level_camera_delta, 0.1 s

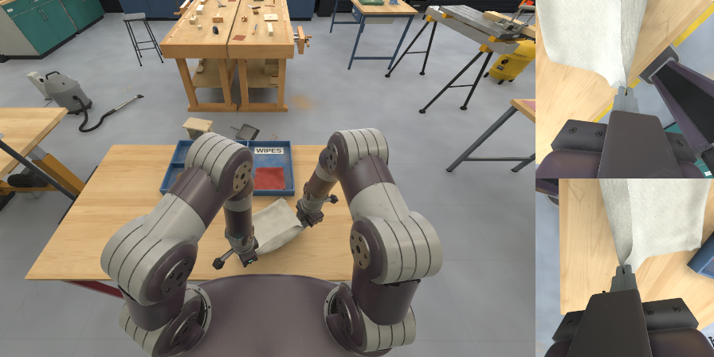R 147 757 369, 0 100 1, -50 -1 87, 3. L -76 756 234, 0 100 0, 50 0 -87, 2. Base. Head 0 52. Camera 1689, 0 79 61, 100 0 0

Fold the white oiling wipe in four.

R499500502500501500503 L499500502500500500503 B500500500
